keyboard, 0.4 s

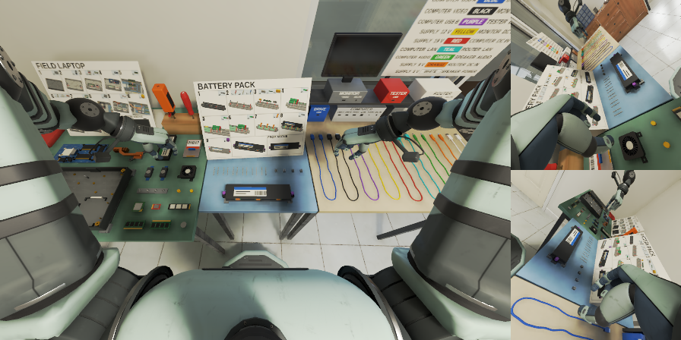R 277 427 318, 0 100 0, -94 0 33, 18, tips 12 18 104, 13 60 105, 5 37 63, -8 34 56. L -276 429 322, 1 100 1, -94 1 -35, 18, tips 13 -18 104, 13 -61 106, 5 -36 62, -8 -34 56. Base. Head 0 58. Camera 609, 0 85 53, 100 0 0

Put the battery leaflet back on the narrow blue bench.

esc
